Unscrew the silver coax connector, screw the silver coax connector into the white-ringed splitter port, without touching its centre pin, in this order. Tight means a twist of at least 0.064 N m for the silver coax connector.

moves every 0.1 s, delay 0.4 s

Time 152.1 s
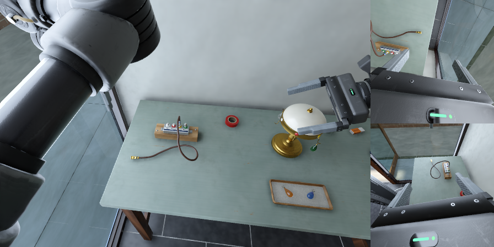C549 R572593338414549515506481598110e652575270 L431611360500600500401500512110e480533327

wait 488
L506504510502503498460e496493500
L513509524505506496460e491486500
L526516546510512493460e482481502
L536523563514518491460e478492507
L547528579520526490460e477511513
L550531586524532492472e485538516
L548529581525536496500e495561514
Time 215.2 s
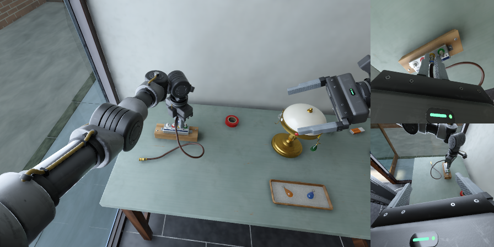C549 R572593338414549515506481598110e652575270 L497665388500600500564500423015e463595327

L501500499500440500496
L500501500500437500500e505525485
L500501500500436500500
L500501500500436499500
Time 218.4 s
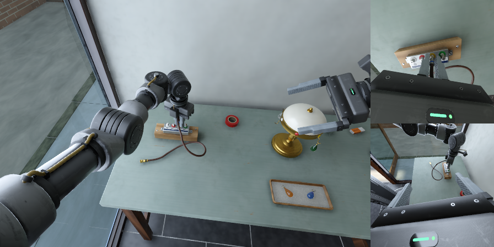C550 R572593338414549515506481598110e652575270 L497665388499600501580501439015e463597326

L500500499500464500500
L500500499500447500500e502520490
L500500499500440500500
L500501499500438500500
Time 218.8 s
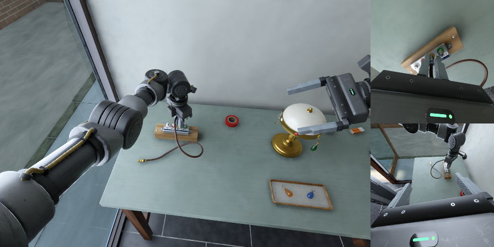C549 R572593338414549515506481598110e652575270 L497665388500600500559500420011e462594328

L500501499500438500500
L500501499500438499500
L500501499500438499500
L500501499499438500500
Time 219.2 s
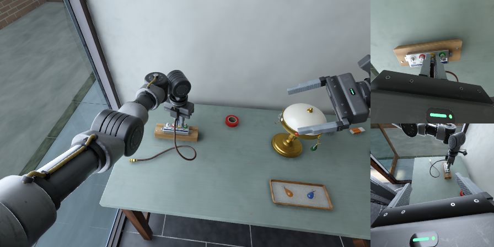C550 R572593338414549515506481598110e652575270 L497665388500600500593500464011e463600325

L500501499499438500500
L500501499499448500500
L500501499500467500500
L500501499500485500510
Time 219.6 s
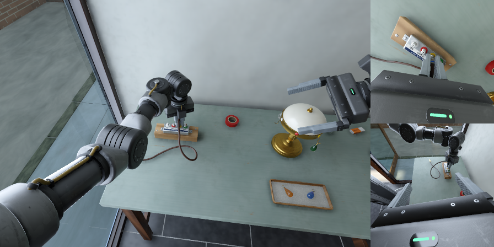C549 R572593338414549515506481598110e652575270 L497665388500600501591500542011e465607320

L500501499500494500504
hold
hold
hold
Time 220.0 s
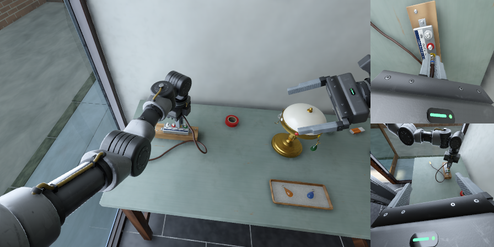C549 R572593338414549515506481598110e652575270 L497665388500600500546500589011e467609317

hold
L500499500500512500500
L499499500500534500500e498497503
L499499501500553500500
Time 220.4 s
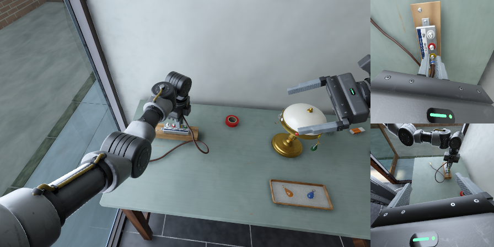C549 R572593338414549515506481598110e652575270 L498665388500600500541500591015e467610317

L499499500500561500500
L499499500500562500500
L499500500500561500500e494486511
L500500499499562500500
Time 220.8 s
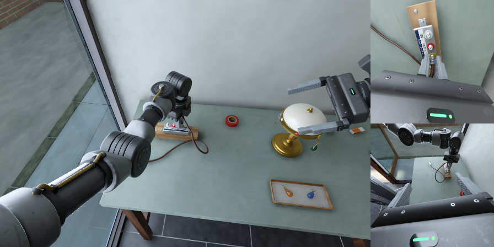C549 R572593338414549515506481598110e652575270 L498665388500600500556500583015e467609317

L500499499499561499500
L500499499500561499500e495478514
L500500500500561499500
L500500500500551500500e499483509
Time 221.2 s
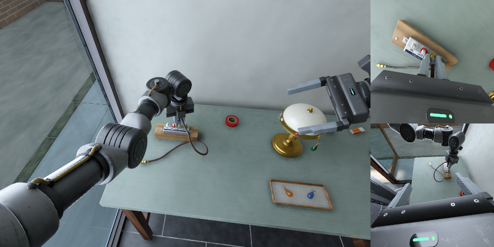C550 R572593338414549515506481598110e652575270 L497665388500600500599500516015e464605321

L500500499499532500500
L500500499500513500492
L500500500500501499500
L500500500500484500500
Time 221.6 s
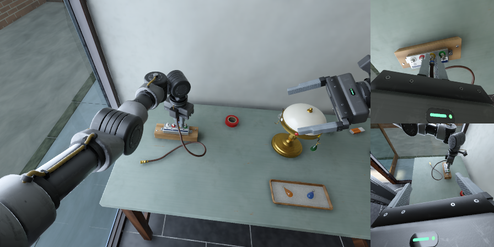C550 R572593338414549515506481598110e652575270 L497665388500600500579500439015e462597326

L501500499500463499500
L501500499500446500500e502520489
L500500499500439500496
L500500499500436500500
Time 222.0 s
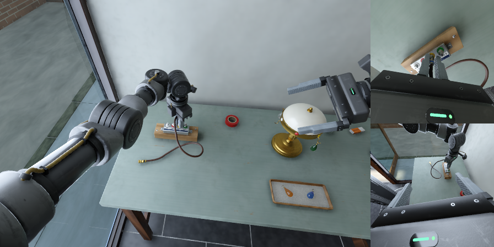C549 R572593338414549515506481598110e652575270 L497665388500600500559501419011e462594328

L500500499500436499500
L500500500500437499500
L500500500500436500500
L500500500500437500500
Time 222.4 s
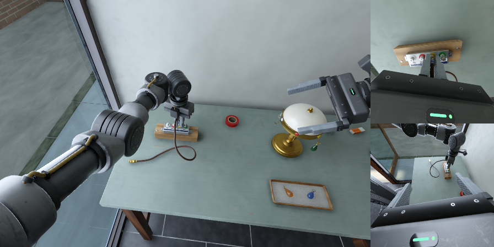C550 R572593338414549515506481598110e652575270 L498665388499600500594501466011e463600324

L500500500500437500500
L500500499500449500500
L500501499499470500500
hold
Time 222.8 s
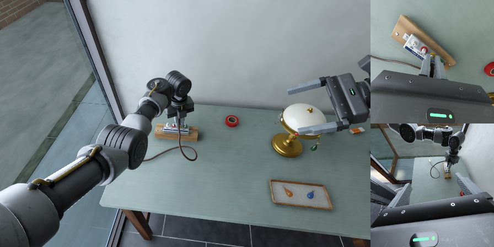C549 R572593338414549515506481598110e652575270 L498665388500600500589500546011e465607320

hold
L500501499500500500500
hold
hold
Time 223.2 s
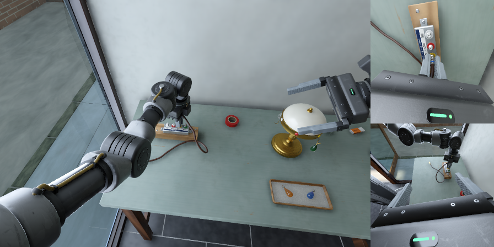C549 R572593338414549515506481598110e652575270 L497665388500600500543500590011e467610317

L500501499500500500510
L500501499500500500504
hold
hold
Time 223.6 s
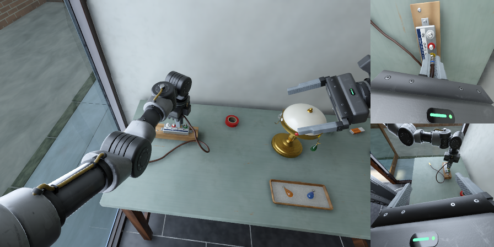C549 R572593338414549515506481598110e652575270 L498665388500600500542500591011e467610317

hold
hold
L500499501500504500500
L499499501500523500500
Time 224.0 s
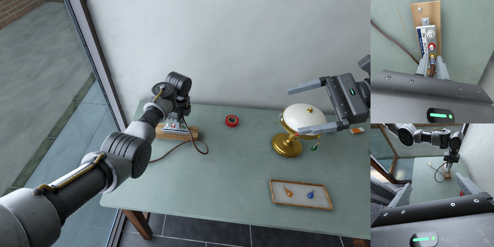C549 R572593338414549515506481598110e652575270 L498665388500600500542500591015e467610317

L499499500500544500500e497496505
L499499500500558500500
L499499500500561500500
L499499500500561500500
